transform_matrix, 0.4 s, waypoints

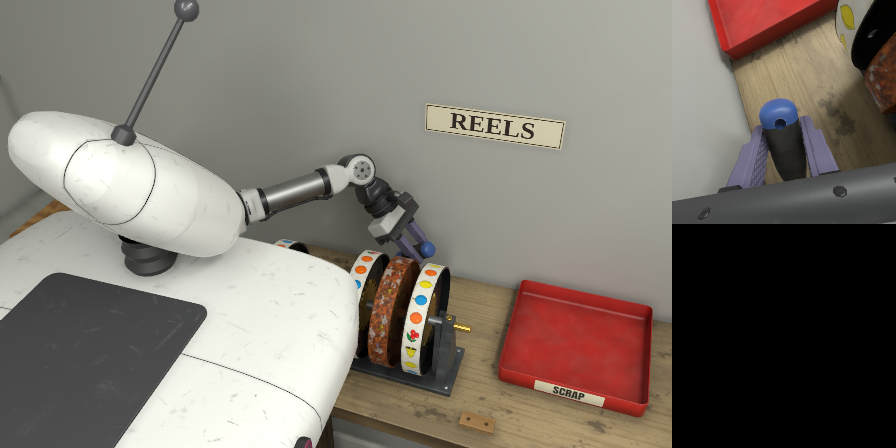R 798 -132 124, -2 -62 -78, -97 20 -13, 32. Base. Camera -238 -374 1009, 74 30 -60, 34 -94 -6
matrix: -0.241 -0.970 -0.024 0.798 -0.755 0.203 -0.623 -0.132 0.609 -0.132 -0.782 0.124; gripper: 0.032
base: 0.000 0.000 0.000

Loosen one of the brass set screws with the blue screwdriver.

matrix: -0.089 -0.995 -0.053 0.785 -0.335 0.081 -0.939 -0.074 0.938 -0.066 -0.340 0.179; gripper: 0.026
